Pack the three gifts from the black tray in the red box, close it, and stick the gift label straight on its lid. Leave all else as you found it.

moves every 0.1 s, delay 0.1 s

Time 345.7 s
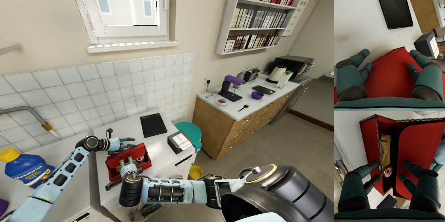C538 R450639315466569563467428561049t519470631i519535631m481530631r481470631e544617282 L438639349549571551585448491084t518550631i519450631m481451631r481552631e411589245

R503511495494501496500 L502503491509511504500m500499500
R503513494496501498500 L502503491509512505500r500498501
R503513494i500504500 L501504491509512505500m500498500
R503512495 L501504491509511504500m500498499r500496500
R503510496 L501506492508510504500
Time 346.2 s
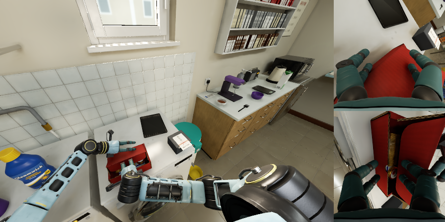C538 R451643312470576557464435567047t519469631i519532632m481530631r481470631e543617281 L439640347553568552585454474084t518550631i519450631m481451632r481553631e409591242

R503508496 L501506492507509504500
R506504491t500505500i500490500m500495500r500505500 L500508493506509505500r500495501
R510497484i500489500 L499509494505509506500
R520489479502500501500t500505500i500493500m500495500r500505500 L499511496505508506500
R533482479505499501500t500505500i500495500m500497501r500505500 L499511497505508506500r500494501
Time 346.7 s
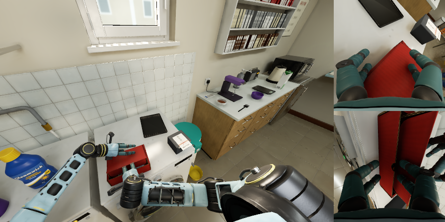C538 R453646309470576557464435567037t519473631i519526631m481523630r481473631e545618279 L439641344556565551583461460084t518550631i519450631m481450631r481553631e409593240

R548484489509497502500t500505500i500497500r500505500e551495504 L499511498505507505500r500493501
R559493504512495503500t500504499i500493499m500495499r500506499e570484512 L498510499504506505500r500492501
R565503520512493503500t500503500i500499500m500499500r500503500e582471519 L498509500503505504500r500492501
R566506532510492503500t500501500e584457523 L498508501r500492501
R564504540505491502500e580443528 L498506501r500491501
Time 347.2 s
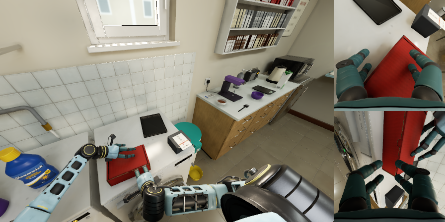C538 R471641308464568564463427558024t519479631i519519631m481520631r481479631e566614281 L439645344556566550581468451084t518550631i519450631m481450631r481553631e410593242

R562499543499490501500i500501500
R561493544494489500500 L497498501t500488500i500512500m500513500r500485500
R561488543491489499500 L495487502r500485501
R562483541489490498500 L491475502499496502500t500488500i500512500m500513500
R562479539488491498500 L487465497497491504500t500488500i500512500m500512500r500487500
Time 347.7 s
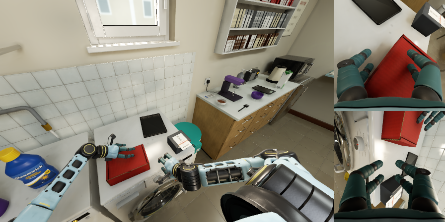C538 R497641324454568557457427553025t519479631i519521631m481520631r481479631e596584293 L438645345557566549580469449069t518542631i519457631m481457631r481548631e410592243

R563477536490494499500 L485465492494484506500t500488500i500512500m500512500r500488500
R565479533494498500500 L484472488491479508500t500488500i500512500m500512500r500488500
R563486529500505501500 L484481488489475508500t500489500i500512500m500512500r500488500
R558498522508512501500 L484487489487473509500t500495500i500505500m500505500r500488500e484483497
R545507514512516502500 L483491490487472509500t500496500i500506500m500505500r500495500
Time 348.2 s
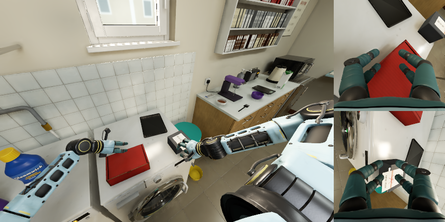C538 R522634339451574545453433558025t519479631i519521631m481520631r481479631e602540296 L432634343540575553591472470036t518525631i519473631m481474631r481530631e401588237

R529512507514516503500 L481491489487472509500i500504500m500503500r500495500
R514510502512512502500 L479491488487472509500t500496499i500505499m500505499r500496499
L477491487486472509500t500491497i500513496m500513496r500488496
L476491487486472509500t501500500i500501500m500501500r500498500
L476491487487472510500t500502501
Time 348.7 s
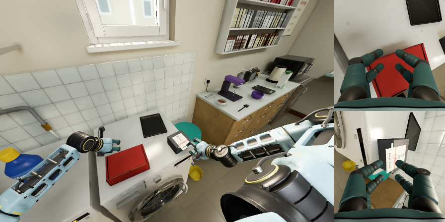C538 R535637343459565564465424555025t519479631i519521631m481520631r481479631e605544292 L423630339509587548598483512021t518519630i519481630m481481630r481520630e397583238

L478491488488475509500
L481492490490479508500
L486494492492485505500
hold
L496498496498496501500
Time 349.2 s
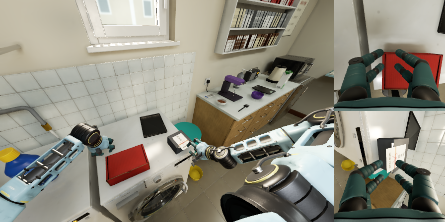C538 R535637343460564565466423554025t519479631i519521631m481520631r481479631e605544292 L415627334485593532589498545024t518520631i519480631m481480631r481520631e400579243

hold
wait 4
R500499498 L500500499
hold
hold
R499499498 L499500498
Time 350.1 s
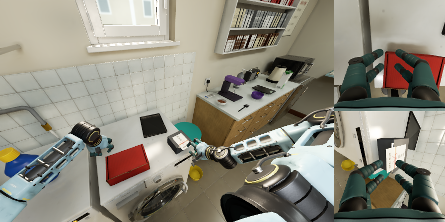C538 R535637343460564565466423554025t519479631i519521631m481520631r481479631e605544292 L414627334483594530588500548024t518520631i519480631m481480631r481520631e400578244

hold
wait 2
R496505504500501501500
R493511510
R490515514
R490515515
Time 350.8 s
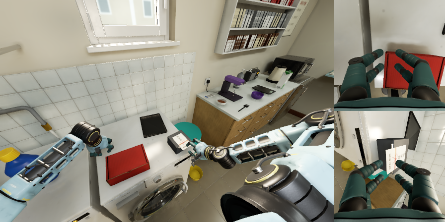C538 R534638345459564565467423554025t519479631i519521631m481520631r481479631e605546293 L414627334483594530588500548024t518520631i519480631m481480631r481520631e400578244

R490515514
R490513513t500505500i500495500m500495500r500505500
R493508508
R496503504t500505500i500495500m500495500r500505500
R499498501t500505500i500495500m500495500r500505500
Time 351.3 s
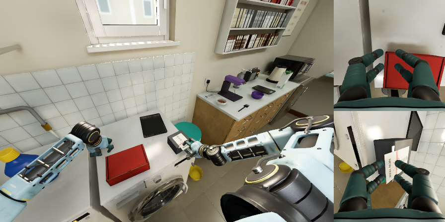C538 R530645351460564565467423555018t519483631i519517631m481517631r481483631e603556296 L414627334483594530588500548024t518520631i519480631m481480631r481520631e400578243

Rt500505500i500495500m500495500r500505500
R500497498t500505500i500495500m500495500r500505500
Rt500505500i500495500m500495500r500505500
Rt500505500i500495500m500495500r500505500
R500499499t500505500i500495500m500495500r500505500
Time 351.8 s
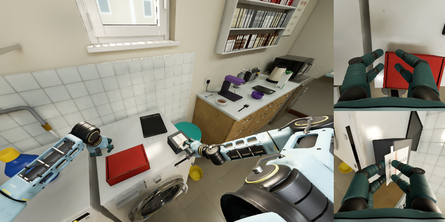C538 R530644351460564565467423555005t519490631i519511631m481511631r481489631e603555296 L414627334483594530588500548024t518520631i519480631m481480631r481520631e400578243

Rt500505500i500495500m500495500r500505500
Rt500504499i500494498m500495498r500505498
Rt500509495i500486492m500486492r500513493
Rt500514491i500477486m500477486r500521487
Rt500515491i500476486m500476486r500522487
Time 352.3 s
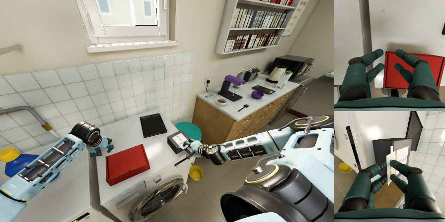C538 R530644351459564566467423554000t519493631i519508632m481509631r481493631e603555296 L414627334483594530588500548024t518520631i519480631m481480631r481520631e400578244

Rt500513493i500477487r500520488
R500497499
R499490499
R499481501i500479488
R498474502m500479488
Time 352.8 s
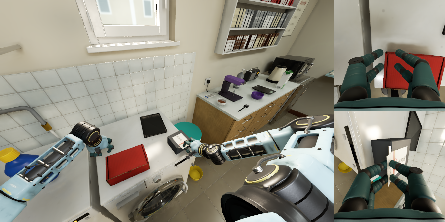C538 R529643352459564566467423554000t519495630i519506630m481507630r481495630e603555296 L414627334483594530588500548024t518520631i519480631m481480631r481520631e400578243

R498468502
R498464502
R495459503
R490455504
R477459500
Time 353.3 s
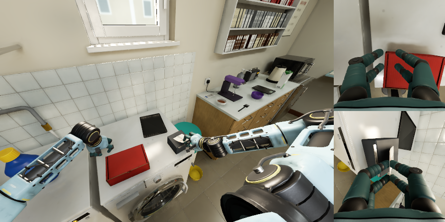C538 R528629353460564565467423555000t519495629i519506630m481506630r481496629e604544293 L413627334483594530588500548024t518520631i519480631m481480631r481520631e400578244

R458471491500501500500
R440485481500502500500
R429495474500503500500
R425499471500504500500e463594530
R423500469500504500500e448595528
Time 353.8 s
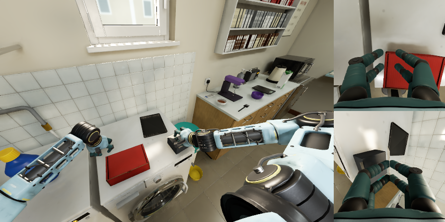C538 R511620350461564566468423556000t519495629i519506630m481506630r481496629e602555298 L414627334483594530588500548024t518520631i519480631m481480631r481520631e400578244

R422500468500503500500e432587524
R421500468501503500500e421577519
R422500468501503500500
R422500468500503500500
R422500468500503500500i500479487m500478487r500518490
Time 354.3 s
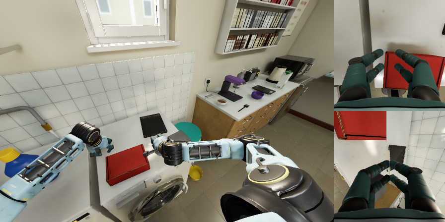C538 R481621338465564568471423557000t519495629i519506630m481506630r481496629e576590307 L414627333483594530588500548024t518520631i519480631m481480631r481520631e400578243

R422500467500503501500e408527495
R428499469500503501500
R437499473
R455499480500501501500
R474499488
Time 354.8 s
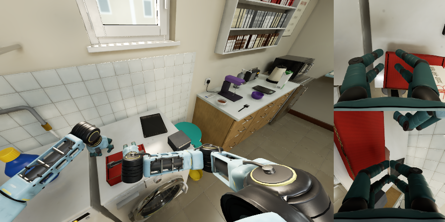C538 R451621327469564570473423559000t519495629i519506630m481506630r481496629e541602305 L414627333483594530588500548024t518520631i519480631m481480631r481520631e401578243

R490500495
hold
hold
R501500499500500500500
hold
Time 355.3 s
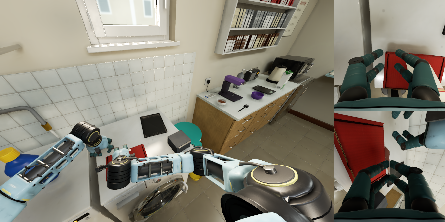C538 R444621324468564570474423559000t519495629i519506630m481506630r481496629e534602304 L414627333483594530588500548024t518520631i519480631m481480631r481520631e400578243

hold
R499507504
R498514507
R498518507
R499518503 L503500500
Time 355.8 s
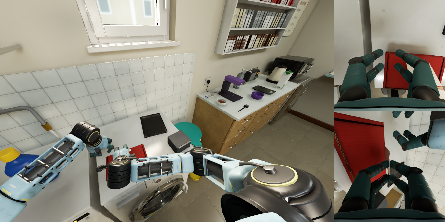C538 R444623325469564570474423559000t519495629i519506630m481506630r481496629e534603303 L414627333484594530588500548024t518520631i519480631m481480631r481520631e401578244

R502517498 L513503504500501500500
R504517493 L525508508500503500500
R505517490 L536511512500504500500e521501518
R506519489e504504497 L542514515500504500500
R506519490 L544515516500504500500
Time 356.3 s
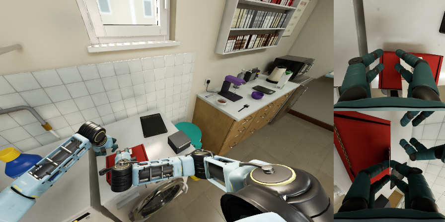C538 R444630325469564570474423559000t519495629i519506630m481506630r481496629e536605302 L420629336484594530589500546024t518520631i519480631m481480631r481520631e404579246

R505520492 L542517514500504500500
R502520495 L533518510
R500519499t500511495i500478487r500517491 L522520505501502500500
R499513500 L512521502
Rt500508496i500483490m500483490r500513493 L505520499501501500500
